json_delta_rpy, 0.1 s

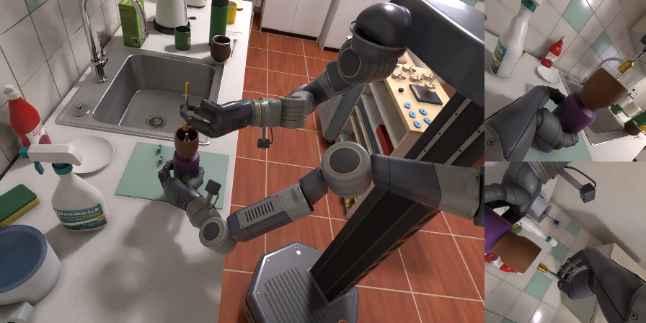R 482 -287 290, 65 -76 1, 76 65 0, 2, tips 15 37 124, 25 53 126, 6 54 125, -10 43 56, -22 41 51. L 485 -288 93, -49 -84 -24, -86 51 0, 60, tips 15 -8 125, 24 -83 125, 7 -83 125, -10 -43 56, -22 -42 51. Base. Camera 661 214 720, -39 -56 -73, -89 43 14

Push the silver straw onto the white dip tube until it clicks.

{"right": {"position": {"x": -0.5, "y": 0.6, "z": -3.7}, "rotation": {"roll": 1.2, "pitch": 0.1, "yaw": 0.0}, "grip": 0.00}, "left": {"grip": 0.47}}
